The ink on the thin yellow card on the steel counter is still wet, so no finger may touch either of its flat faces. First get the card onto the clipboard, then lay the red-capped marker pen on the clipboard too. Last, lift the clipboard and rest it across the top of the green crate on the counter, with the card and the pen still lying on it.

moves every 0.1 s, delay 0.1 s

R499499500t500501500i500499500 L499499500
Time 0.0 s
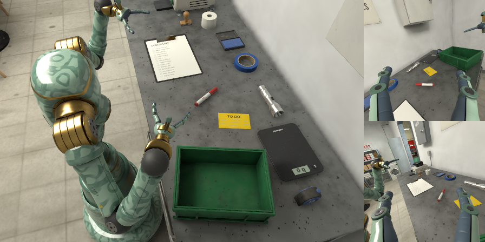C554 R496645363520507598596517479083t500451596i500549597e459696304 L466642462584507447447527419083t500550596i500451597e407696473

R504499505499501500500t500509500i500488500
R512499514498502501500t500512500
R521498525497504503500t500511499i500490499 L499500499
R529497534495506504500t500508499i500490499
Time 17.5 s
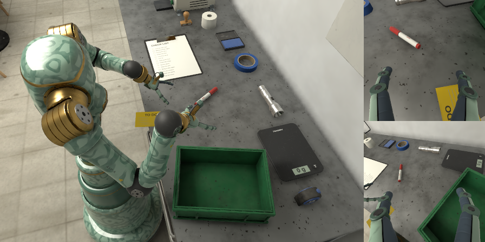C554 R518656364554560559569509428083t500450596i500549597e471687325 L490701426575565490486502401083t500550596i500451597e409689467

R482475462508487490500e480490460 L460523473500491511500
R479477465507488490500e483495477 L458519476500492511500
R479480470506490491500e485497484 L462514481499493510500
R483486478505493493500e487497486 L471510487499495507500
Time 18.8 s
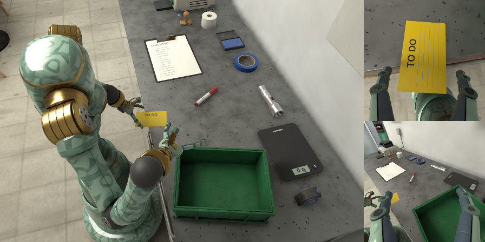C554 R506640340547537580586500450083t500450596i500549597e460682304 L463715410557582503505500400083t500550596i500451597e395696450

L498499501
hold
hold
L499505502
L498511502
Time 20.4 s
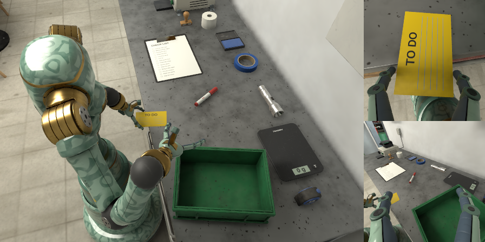C554 R506640340547537580586500450083t500450596i500549597e460682304 L463719410557582503505500400078t500545597i500456597e393696451

Li500504500
Lt500500501i500503501
Lt500499501i500505501
Lt500497501i500505501
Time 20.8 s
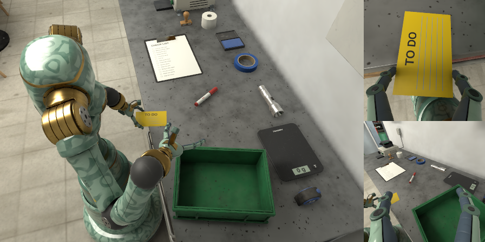C554 R506640340547537580586500450083t500450596i500549597e460682304 L463719410557582503505500400074t500543596i500458597e393696451

Lt500496500
hold
hold
L501490502e507500503
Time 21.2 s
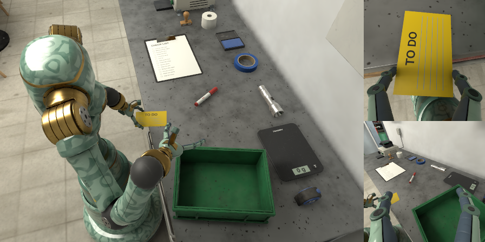C554 R506640340547537580586500450083t500450596i500549597e460682304 L463719410557582503505500400073t500543596i500459597e393696451

L505480504
L515478509
L523481517500499500500
L526487531500497500500
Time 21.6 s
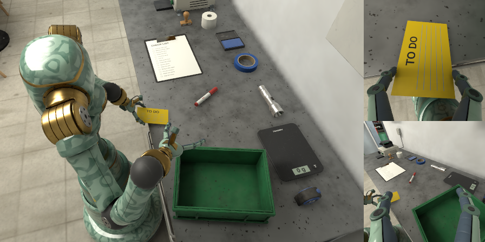C554 R506640340547537580586500450083t500450596i500549597e460682304 L467713412557582503505500400073t500543596i500459597e398696452

L525494543500495501500
L522497549500494501500e509486527
L521499551500493500500e507484527
L519499552500492500500e505485524
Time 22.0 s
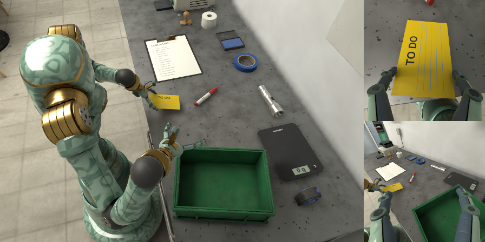C554 R506640340547537580586500450083t500450596i500549597e460682304 L478709429556583507511500401073t500543596i500459597e404693460

L517499553500492501500
L515499553499492501500
L512500554499492500500
L508499555500492500500
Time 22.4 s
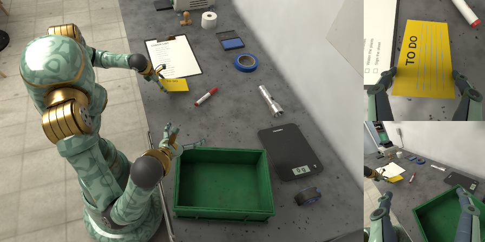C554 R506640340547537580586500450083t500450596i500549597e460682304 L486709452554583513523500403073t500543596i500459597e406687469

L505499555501492501500e499484516
L502499555500492501500e499484516
L499501553500492501500e499487512
L497508544500493501500e499493506
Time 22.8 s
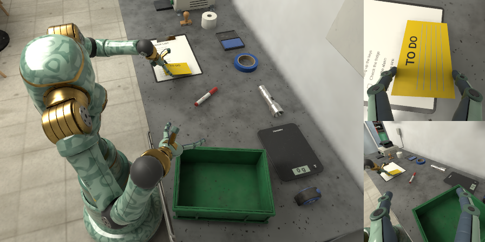C554 R506640341547537580586500450083t500450596i500549597e460682304 L489709476551584519535500406073t500543596i500459597e405680476

L497514533500494500500e500498502
L498516518
L499514505
L499508499
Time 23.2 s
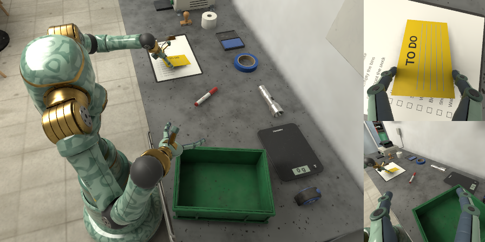C554 R506640341547537580586500450083t500450596i500549597e460682304 L489714491549584523542500409073t500543596i500459597e405679477

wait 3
L499499500
hold
L499499499
hold
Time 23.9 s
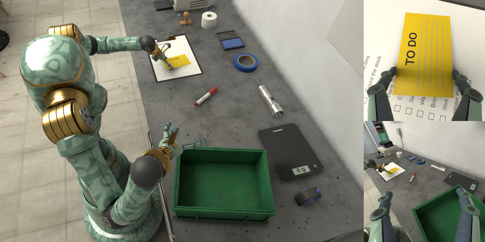C554 R506640341547537580586500450083t500450596i500549597e460682304 L489717491549584523542500409073t500543596i500459597e405680477

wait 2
Lt500498500i500502500
L499499500t500499500i500500501
Lt500502500i500498500
Lt500505500i500496500
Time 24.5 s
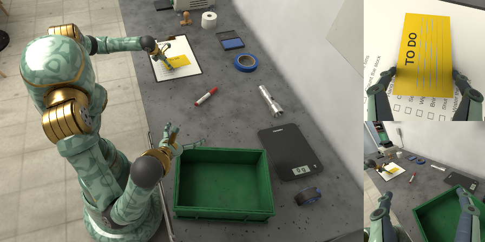C554 R506640341547537580586500450083t500450596i500549597e460682304 L489717491549584523542500409074t500543596i500457597e405680477

Lt500507500i500494500
Lt500505500
Li500497500
hold
hold
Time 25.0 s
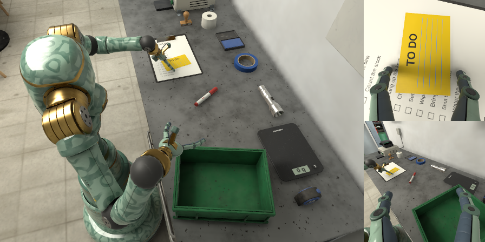C554 R506640341547537580586500450083t500450596i500549597e460682304 L489717491549584523542500409083t500550596i500451597e405680477

hold
L499495500
L499490500
L499485500
L499482499
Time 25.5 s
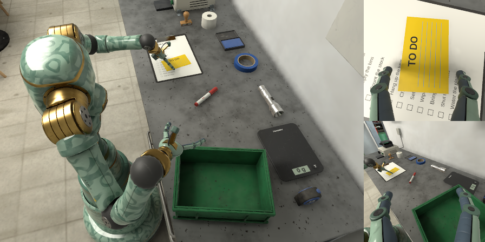C554 R506640341547537580586500450083t500450596i500549597e460682304 L489714491549584523542500409083t500550596i500451597e405679477

L499485499
hold
L499498500
L499499500
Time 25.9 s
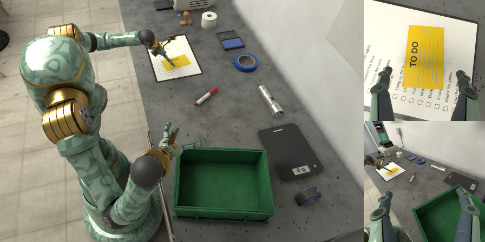C554 R506640341547537580586500450083t500450596i500549597e460682304 L489709491549584523542500409083t500550596i500451597e405677479

hold
L503498495t500491501i500512500
L509497486502499498500t500487500
L517495476503498495500t500489500i500510499
L524494466503497494500t500492499i500509499
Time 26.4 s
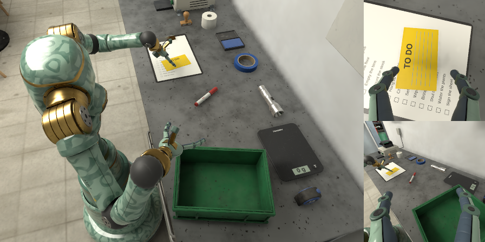C554 R506640341547537580586500450083t500450596i500549597e460682304 L492708487550583525543501410067t500540597i500462597e407679478

L528493461504496493500t500494500i500511500
L530494459505496492500t500495500i500510500e530518476
L530496458505496492500t500495500i500505500e531516474
L530498458504496492500t500494500i500503500e532516470
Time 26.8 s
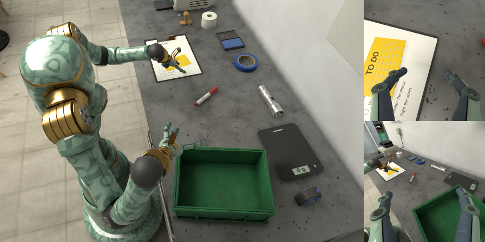C554 R506640341547537580586500450083t500450596i500549597e460682304 L505706470557575533548501412049t500532597i500472597e418687469

L530501458504496492500t500503500i500504500e531514467
L530503458505496492500t500497500i500514498e530510466
L529505460505496492500t500498500i500501500e528507466
L528506462504497493500t500496500i500497500e527504466
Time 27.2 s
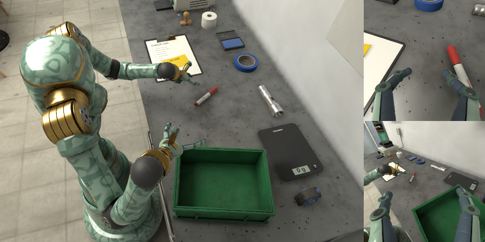C554 R506640340547537580586500450083t500450596i500549597e460682304 L518707452563565541554501416038t500529597i500480596e431693455

L523505468503497494500t500497500e522501471
L516504477503498495500
L509503487502499497500
L503501495
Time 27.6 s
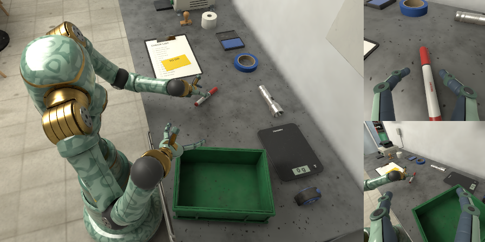C554 R506640340547537580586500450083t500450596i500549597e460682304 L528709439567558547557501418039t500526597i500475597e440694442

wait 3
L499499501
L499499502
hold
hold
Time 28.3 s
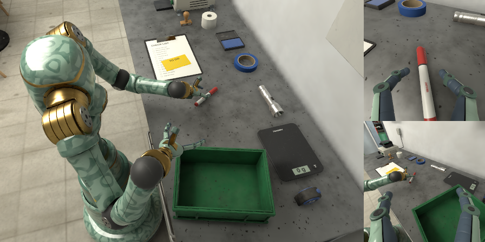C554 R506640340547537580586500450083t500450596i500549597e460682304 L528709438567558547557501418039t500526597i500475597e441694441

hold
L502508503t500497500i500503500
L505516504499500499500t500491498i500512498
L504518503t500497500i500504500
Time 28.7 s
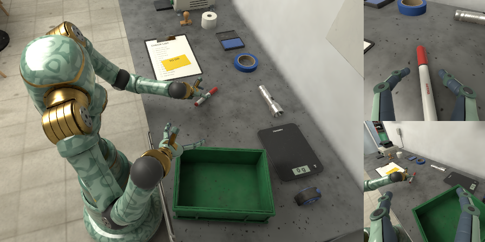C554 R506640340547537580586500450083t500450596i500549597e460682304 L529712439567558547557500418036t500524597i500477597e441694441

L500515502t500491498i500513497
L498509501t500501501i500498501
Li500496501
Lt500504501
